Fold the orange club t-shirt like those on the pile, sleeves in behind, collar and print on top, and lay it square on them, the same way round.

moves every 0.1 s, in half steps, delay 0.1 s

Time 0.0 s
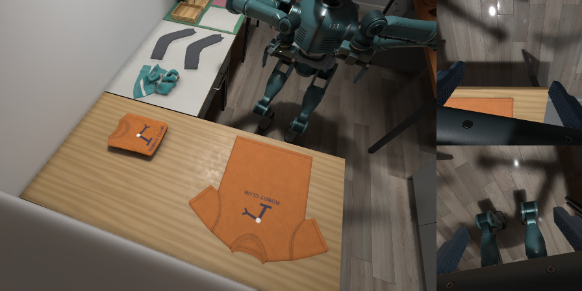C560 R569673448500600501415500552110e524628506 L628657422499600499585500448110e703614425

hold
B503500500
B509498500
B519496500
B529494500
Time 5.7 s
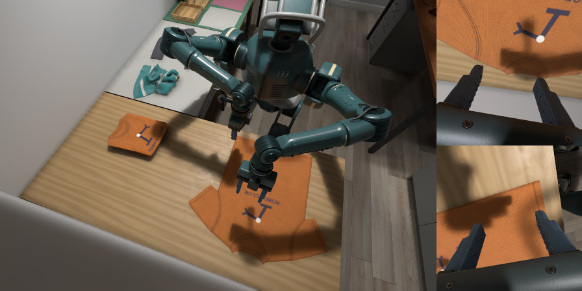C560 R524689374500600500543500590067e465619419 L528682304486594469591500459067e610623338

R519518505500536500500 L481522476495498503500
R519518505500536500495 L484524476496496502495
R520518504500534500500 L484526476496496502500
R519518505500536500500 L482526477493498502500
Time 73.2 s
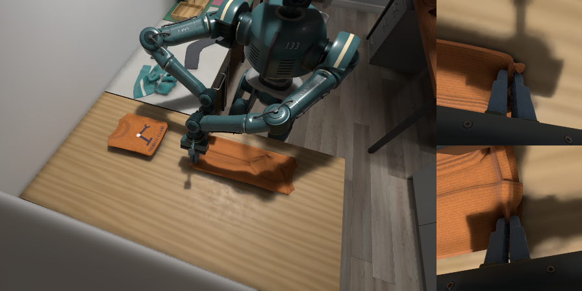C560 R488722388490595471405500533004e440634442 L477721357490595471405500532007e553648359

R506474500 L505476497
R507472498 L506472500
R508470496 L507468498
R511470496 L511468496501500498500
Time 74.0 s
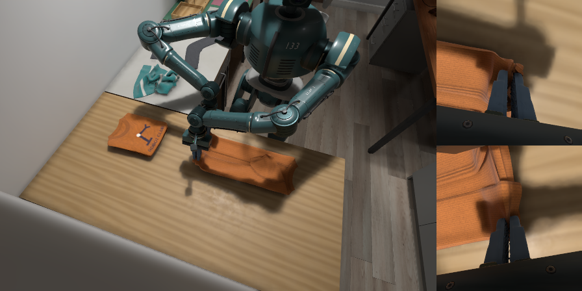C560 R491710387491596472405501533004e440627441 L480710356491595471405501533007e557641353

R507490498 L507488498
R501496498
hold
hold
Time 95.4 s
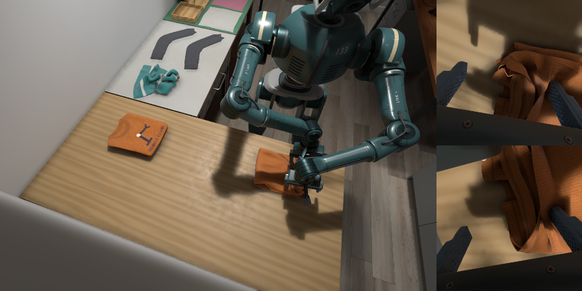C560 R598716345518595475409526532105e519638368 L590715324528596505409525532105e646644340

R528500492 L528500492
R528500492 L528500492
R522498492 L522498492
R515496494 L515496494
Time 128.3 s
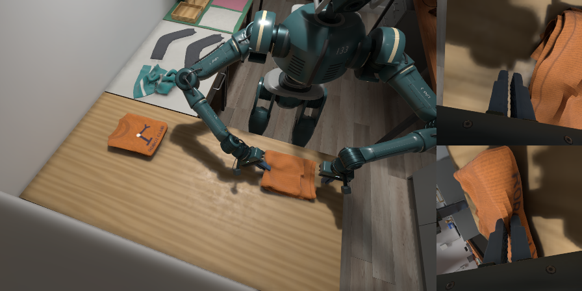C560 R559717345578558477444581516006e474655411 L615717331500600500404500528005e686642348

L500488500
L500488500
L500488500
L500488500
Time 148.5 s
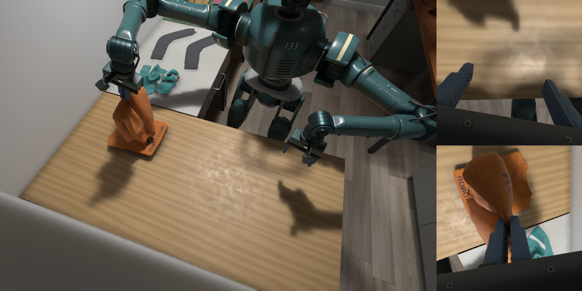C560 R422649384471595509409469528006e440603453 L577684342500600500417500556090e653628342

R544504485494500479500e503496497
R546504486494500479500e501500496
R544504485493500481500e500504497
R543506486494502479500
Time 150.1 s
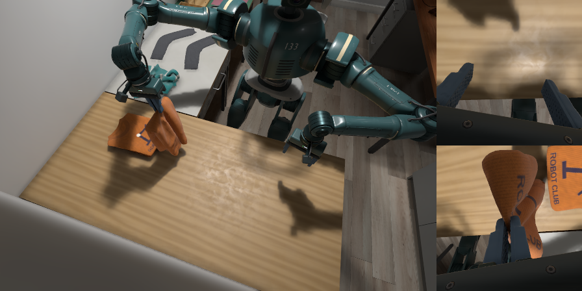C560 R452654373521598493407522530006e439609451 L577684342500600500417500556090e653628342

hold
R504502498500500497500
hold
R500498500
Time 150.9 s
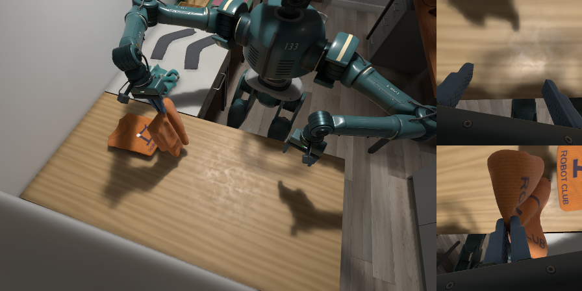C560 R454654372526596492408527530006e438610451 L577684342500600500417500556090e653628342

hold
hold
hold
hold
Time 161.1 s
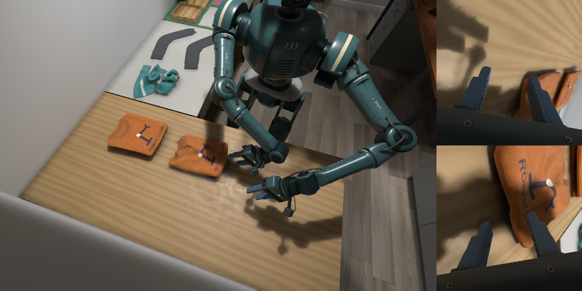C560 R520713354427566520438425521047e509649391 L534705314427568505434428522048e642645337

R513500516496492505500 L454518529501498508500
R508500515496494505500 L460516529499498507500
R507500516497496503500e500492497 L463516529500498506500
R507502519497496503500e501490496 L467514527
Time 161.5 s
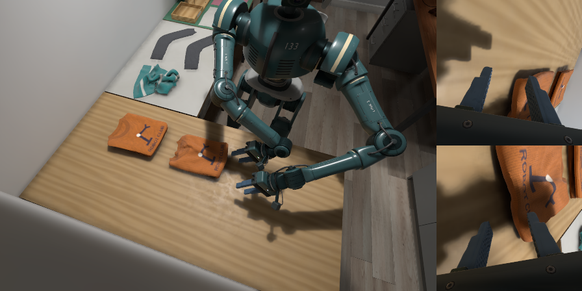C560 R523713357424563514439423520047e509650391 L524709321423563504439424520045e636649336

R506502518497496503500e500492497 L472512524500500503500
R506502518497496503500e498494499 L478510523500500503500
R503500518497496503500e500494497 L482510524
R503502518497496503500 L484508526
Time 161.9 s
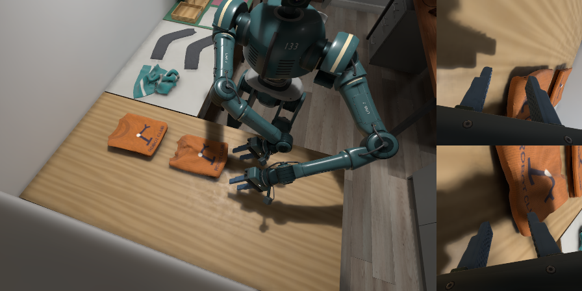C560 R524714361422562510441422520047e509648390 L518711326421561504440422519045e632650335

R501502517 L485506524500500503500
R501502517499498502500 L489506522
R500502516499496502500 L492506522
R500504516499496502500 L493504520
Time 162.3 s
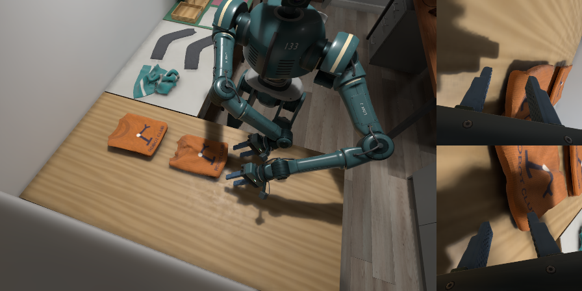C560 R524714364421561508441421520047e508648390 L515713331420560505441421519045e630652335

R498502514499498502500e498494499 L495504519500498500500
R500502513499498502500 L496504515
R499500507 L498502509
hold
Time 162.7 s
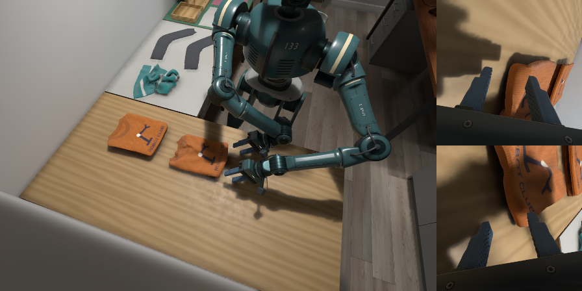C560 R524714368420560505442421519047e507647390 L514714336420560504442421519045e629654336

hold
hold
R499502502 L497500500
R495504503498500499500 L493502502498502499500
R492504504 L491506505
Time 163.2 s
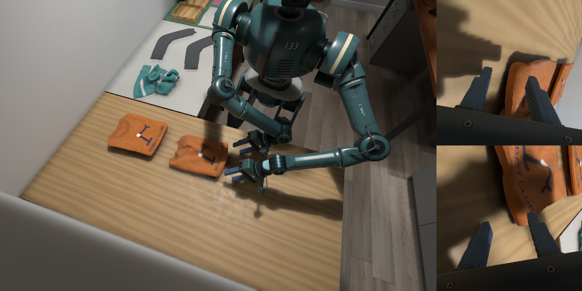C560 R524714368420560504442421519047e507647390 L514714336420560504442421519045e629655336

R490504502 L491506505
R490504502 L491504505
R491504505 L490502502
R489504504 L490504502
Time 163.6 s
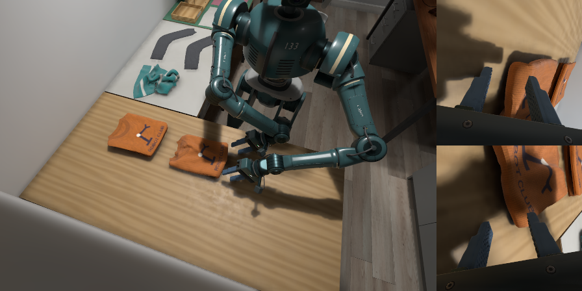C560 R522715369420560504442421519047e505647391 L512715337421561505441421520045e627656336

R489504504 L489504504
R489504504 L489504504
R491504505 L489504504
R489502504 L489504504
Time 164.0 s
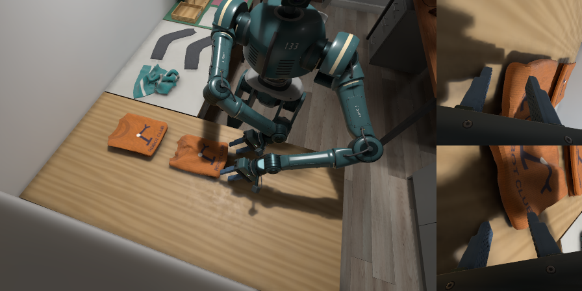C560 R520716370420560504442421519047e502647391 L509715338421561505441421520045e625657336

R489502504 L489502504
R489502504 L489500504
R489500504 L487500503
R489500504 L489500504
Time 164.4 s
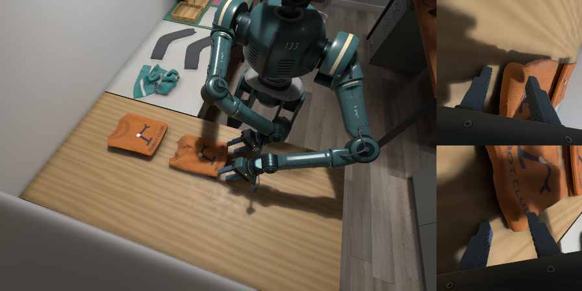C560 R518717371420560504442421519047e500647391 L507716339421561505441422520045e623658336

R489500504 L489502504
R489500504 L489502504
R489500504 L488502505e488502498
R489502504 L486502504e488502498
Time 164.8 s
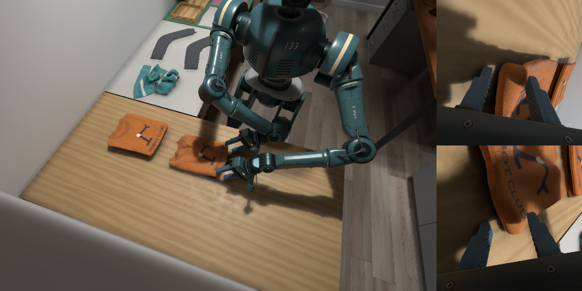C560 R516717372420560504442421520047e498647391 L505716339421561504441422520045e621659336

R500500500 L500500500e502500501
hold
hold
hold
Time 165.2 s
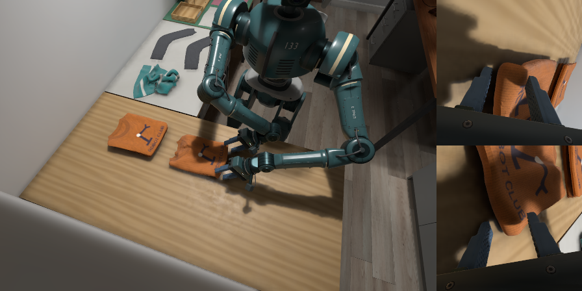C560 R515717372420560504442421520047e498646391 L504716340421561505441422520045e621659336

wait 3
R497500500
R493500502501500498500 L496500502499498502500
R490500502 L493500502
R489500504 L490500502
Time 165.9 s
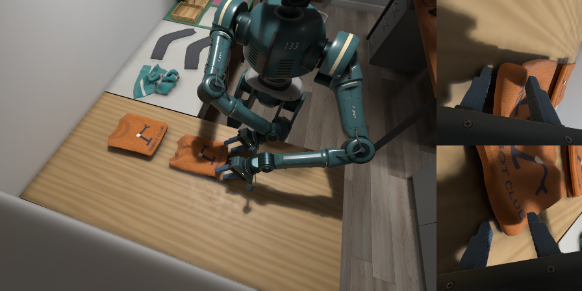C560 R514717372420560504441421519047e497646392 L504716340420560504441421520045e621660337

R489500504 L487500503
R489500504 L487500503
R489500504 L489500504
R489500504 L490500502
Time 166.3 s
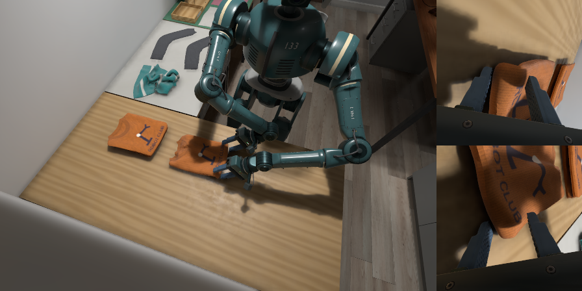C560 R512717373421561504441421519047e495646392 L502716340420560504442421520045e619661337

R489500504 L490500502
R489500504 L487500503
R490500502 L486500504
R490500502 L489500504
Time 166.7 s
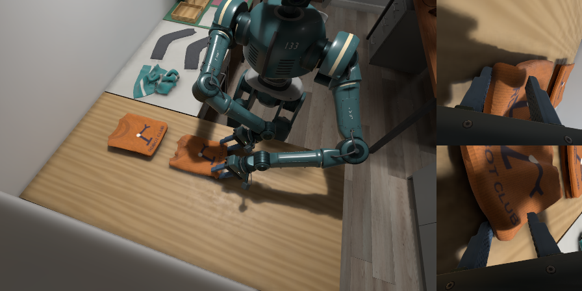C560 R510717374421561504441421519047e493645392 L500716341420560504442421519045e617662337

R490500502 L490500502
R492500504 L489500504
R492500504e500490497 L489500504
hold
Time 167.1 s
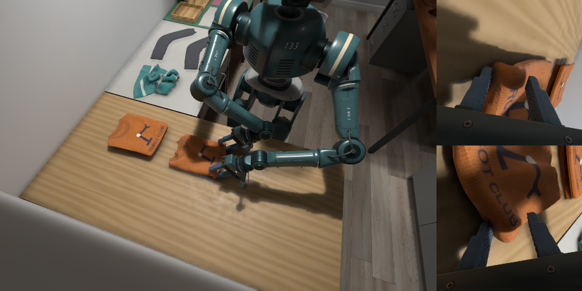C560 R508717374421561504441422519047e491645393 L498716342420560504442421519045e615663337

hold
hold
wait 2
R500500500499500502490 L501500498503500500492
R503500500499500502481 L501498498503502500483
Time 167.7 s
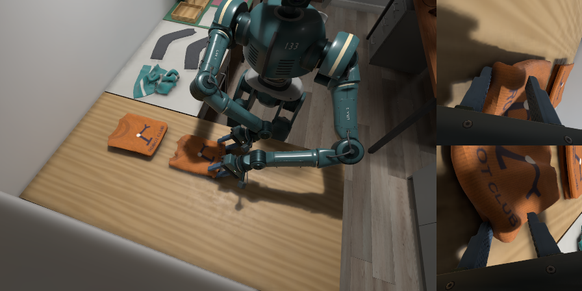C560 R507717375421561505441421519047e491643392 L497716342420560504442421520045e614663337

R503498500 L503498497
R504498498500500500480 L504498498500500500490
L504498501500500500490
R503498500500500500490 L503498500500500500490
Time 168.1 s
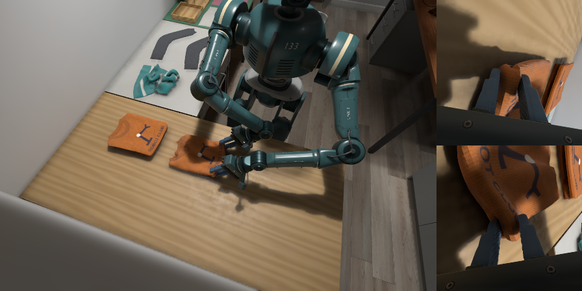C560 R508716375420560504442421519020e492643392 L497715342420560505442421519022e615662337

R503498500 L501498498500500500491
R504498498500500500495 L501498498500500500494
R504498498500500500495 L503498500500500500495
L504500498
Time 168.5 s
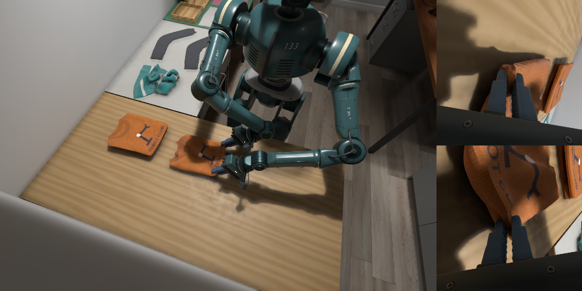C560 R509716374420560504442421519007e492643392 L498715342420560505442421519008e615662337

L503500500
hold
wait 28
L500498500
R500494500 L500494500498500499500
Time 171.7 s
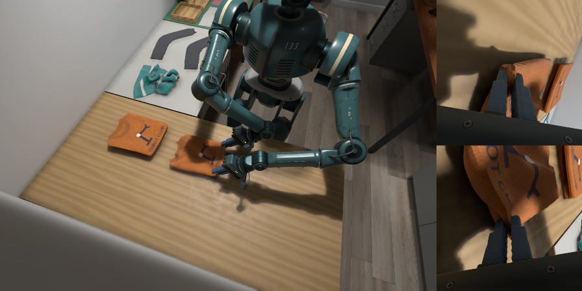C560 R509716374420560504442421519007e493643392 L498715341420560505442421519007e616662337

R500486500501500498500 L500486497498498499500
R500482500500500497500 L498482499498498499500
R500480500e498474496 L500482500
R499478502e502468494 L500480500498500499500
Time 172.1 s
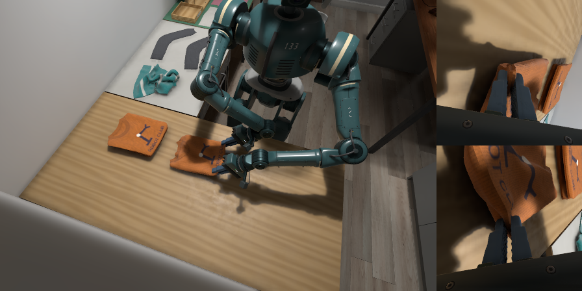C560 R509714374421561504441422519007e492642392 L498713341421561504441422519007e616662337

R499476502e501470496 L498478499
R499476502500498497500e497468497 L497474500
R497476500e500466497 L497474500500500497500
R497472500e503460497 L497472500
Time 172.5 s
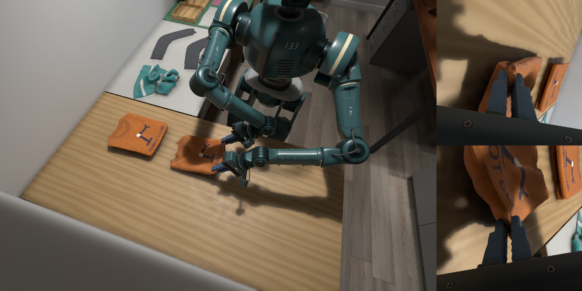C560 R509709375421562503440422519007e491635391 L498708341421561503440422520007e616660336

R497472500e498464499 L496472502
R497470503500500497500e493470502 L496470499e500498497
R496468502e493464502 L496468499498498499500e496482492
R494464500e497454503 L496466502
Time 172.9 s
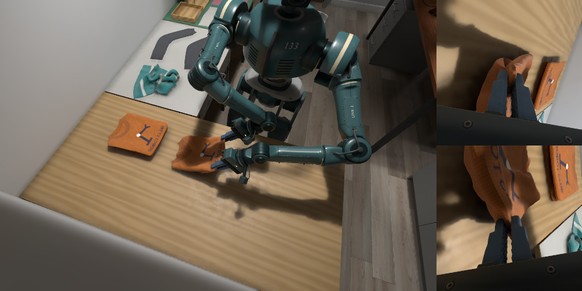C560 R508703375422563503439423519007e491628391 L497702341422562503439423520007e616657335

R493464502e496454505 L493464502
R492464504500500497500e492462506 L492464501500500497500
R489462504e489456509 L487460503
R488458505e494448510 L486458504
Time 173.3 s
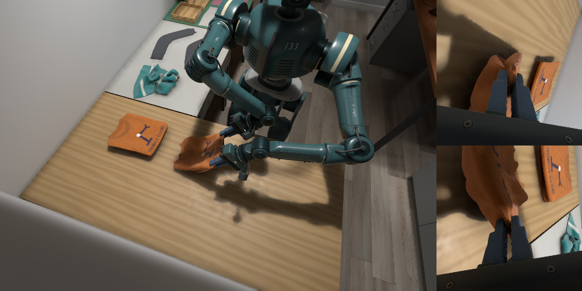C560 R507696375423563503438424520007e490619392 L496696341422563502439424520007e614653333

R485456506e491448514 L486458504500500497500
R483456504498500499500e491448516 L483456504
R479458506e490442521 L479458506
R479458506500498497500e486448522 L479456506
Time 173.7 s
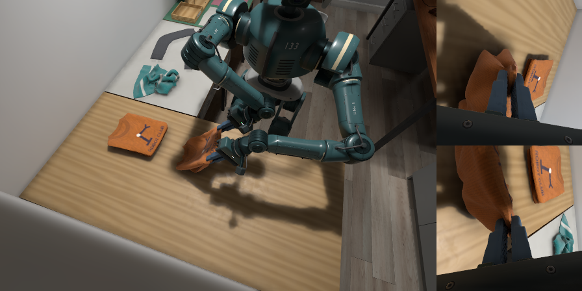C560 R504687376423564503438424520007e488608395 L493687342424564502437425520007e610648332

R476458506e479456524 L478456508498498499500
R476458506e485454527 L476458506
R476460506e494448529 L476460506
R478462508e490456528 L478462505
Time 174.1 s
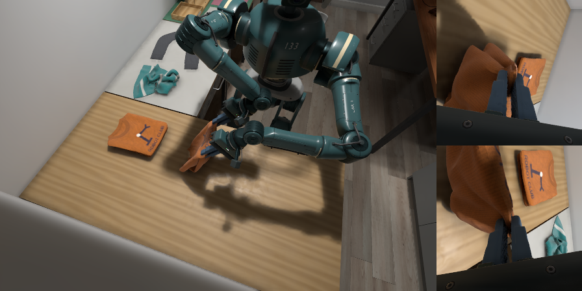C560 R499677378424566502436426520007e485597400 L488677344424565501436426520007e605644331

R478464508e484468526 L476462506
R475466508 L476466506
R475468508 L478468508
R476468506 L476470506
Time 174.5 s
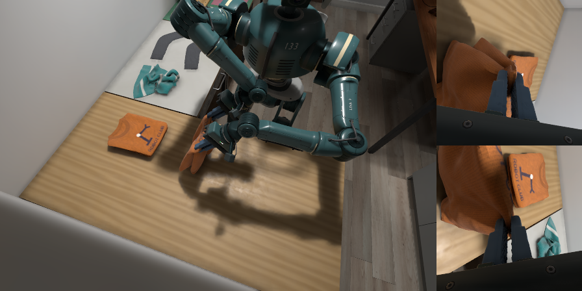C560 R494669379425566502436426520007e482589406 L483669346424565501436426520007e600640331

R476470506 L475468508
R475472508 L475472508
R475474508 L475474508502498501500
R475474508500500503500 L475474508
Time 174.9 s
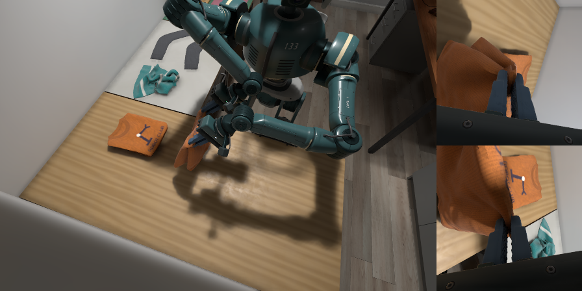C560 R489663381425566502436426520007e477585411 L478663347424565501436426520007e594637331

R475476508 L476474506
R475478508 L478478508
R475478508 L476480506500500503500
R477480509500498503500 L477480509
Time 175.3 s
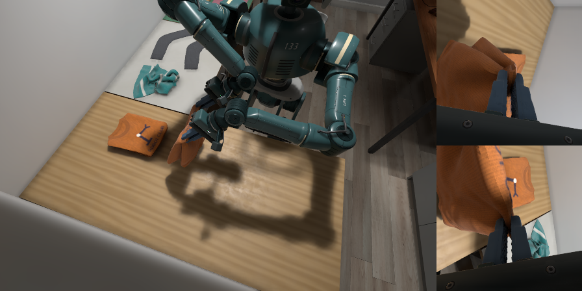C560 R484658383424565502437425520007e473582417 L473658349424565501436425519007e589635332

R478482508 L478480508
R479484506 L478482508502500501500
R479484506 L479486506
R479486506502500501500 L482488506500500503500
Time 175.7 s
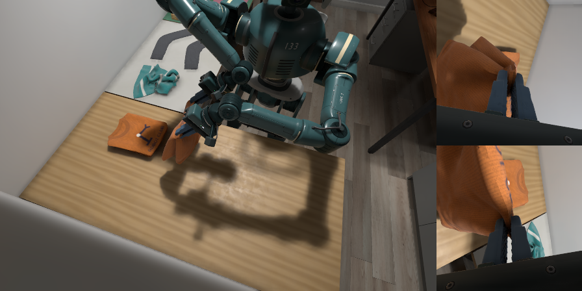C560 R479654384423564501437424519007e470580422 L469653351423564501437424519007e584633334

R482486506 L483486504
R485488506500500503500 L483488504
R486490504 L485490506
R490494502 L492496504
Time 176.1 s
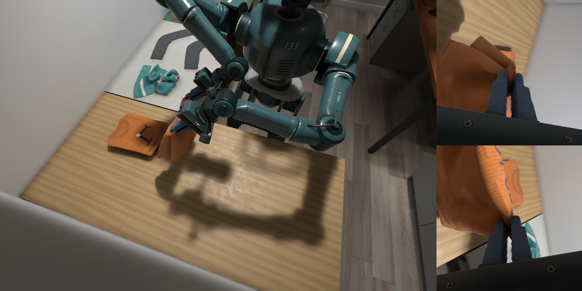C560 R475651386423563502438424518007e467579425 L465651352422563501438424519007e580632335

R496498502 L497498500
hold
hold
hold
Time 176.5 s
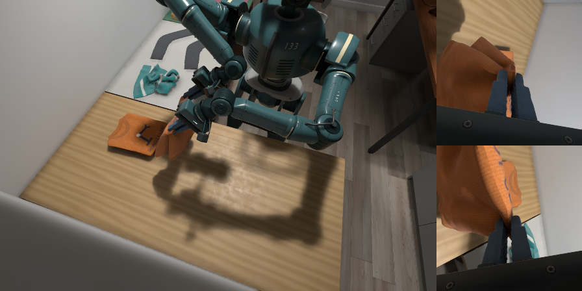C560 R474651386422563502438423518007e467579427 L464650352422563501438424519007e579631336

hold
hold
L500500500
hold
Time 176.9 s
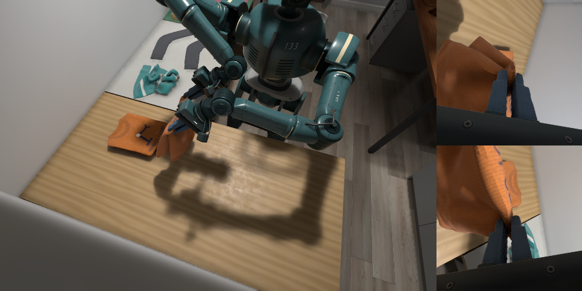C560 R474651386422563502438423519007e467579427 L464650352422563501438424519007e579631336

hold
hold
hold
hold
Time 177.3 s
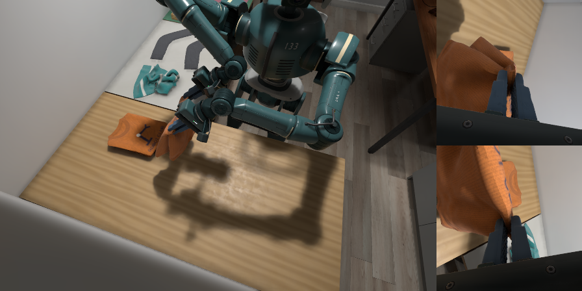C560 R474651386422563502438423519007e467579426 L464650352422563501438424519007e579631336

hold
hold
hold
hold
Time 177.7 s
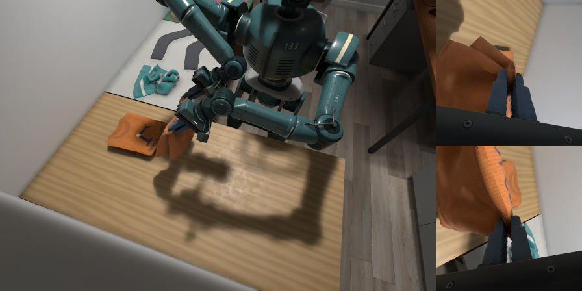C560 R474651386422563502438423518007e467579426 L464650352422563501438424519007e579631336

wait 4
R493500502 L492500504502500501500
R485500506502500501500 L483500504502500504500
R477500509502500504500 L476500506502500504500
R474498509e493494515 L474498509502500504500
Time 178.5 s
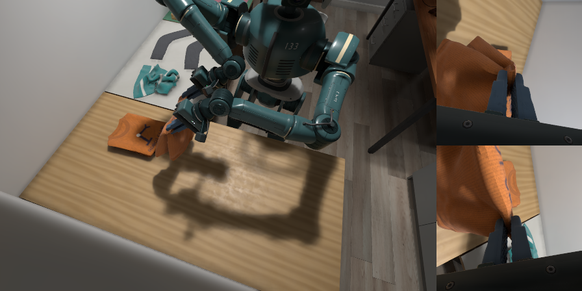C560 R472651387422563502439423518007e466579427 L462650353422562502439423518007e578632336

R471498510502500504500 L471498510502500504500
R467498511502500504500 L468500510500500506500
R464500512500500506500 L464500512500500506500
R464500512500500506500 L464498512500500506500
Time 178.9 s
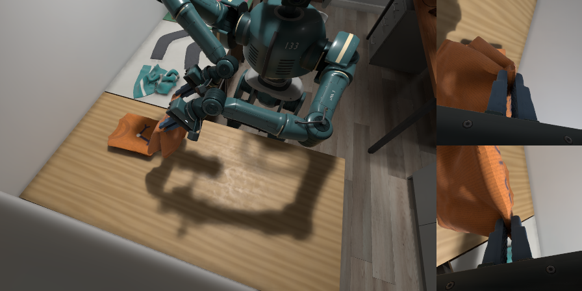C560 R466650389420560503441421517007e463579431 L456650355420560503442421517007e573632339

R463498513502500507500 L461498512502500507500
R460498513502500507500 L461498512502500507500
R460498513500500506500 L460500513502498507500
R462500515500500506500 L460500513502498507500
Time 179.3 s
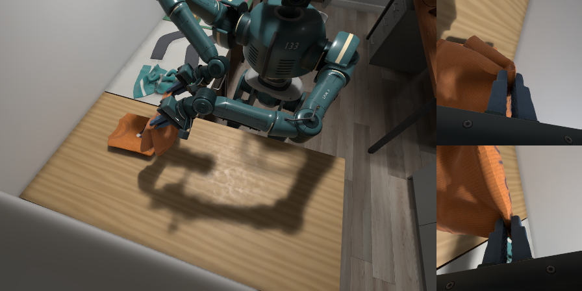C560 R457650392417556503445418516007e460579435 L447650358417556503445418517007e567633342

R463500513502500507500 L461500512500500506500
R464498512503500505500 L463498510500500506500e471496522
R464498512502500504500 L464498512503500505500e474496522
R466498513500500506500 L467498511503500505500
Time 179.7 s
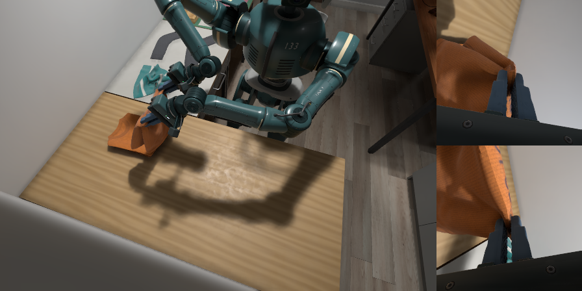C560 R449650395415553504448416515007e457580440 L439650360415552503449416515007e561634347

R470498511500500506500 L470500511500500506500
R474498509502500504500 L474500509
R478500508502500504500 L478500508500500503500
R481500507 L481498505502500504500
